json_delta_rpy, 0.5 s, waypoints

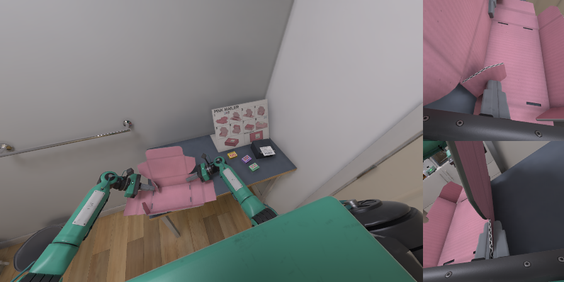R 569 -36 810, 5 95 -32, 92 -16 -34, 2. L 570 166 822, -13 -76 -64, -99 17 1, 0. Base. Camera 131 -26 1556, 66 -23 -72, -33 -94 0

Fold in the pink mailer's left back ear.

{"right": {"position": {"x": 0.4, "y": 0.6, "z": -0.7}, "rotation": {"roll": -0.2, "pitch": -0.3, "yaw": -0.3}, "grip": 0.00}, "left": {"position": {"x": -13.9, "y": 50.8, "z": -1.4}, "rotation": {"roll": -0.1, "pitch": 0.1, "yaw": -0.1}}, "base": {"forward": 0.1, "left": 0.0, "turn_left": 0.0}}
